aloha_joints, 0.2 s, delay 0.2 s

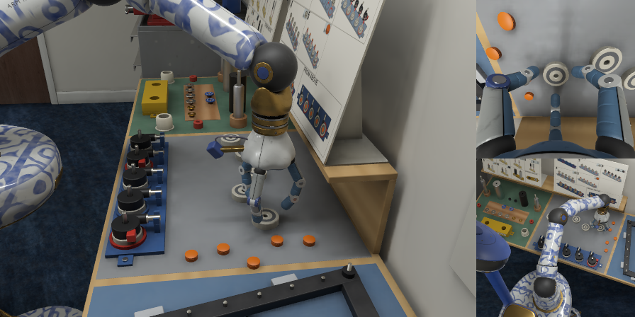R joints -13 60 -46 73 -137 -65 84, 623 -116 42, 0 -1 -100, 50 87 -1, 59, tips 0 -38 146, 32 19 146, -33 18 146. Torso joints 503. Base. Camera 490 -719 479, 12 86 -49, 99 -13 1
[-0.234, 1.054, -0.808, 1.266, -2.383, -1.131, 1.463, 0.41, 0.000, -0.038, 0.146, 0.032, 0.019, 0.146, -0.033, 0.018, 0.146, 0.503, 0.000, 0.000, 0.000]

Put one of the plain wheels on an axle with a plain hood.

[-0.230, 1.084, -0.794, 1.270, -2.363, -1.097, 1.455, 0.41, 0.000, -0.037, 0.146, 0.032, 0.018, 0.146, -0.033, 0.018, 0.146, 0.503, 0.000, 0.000, 0.000]
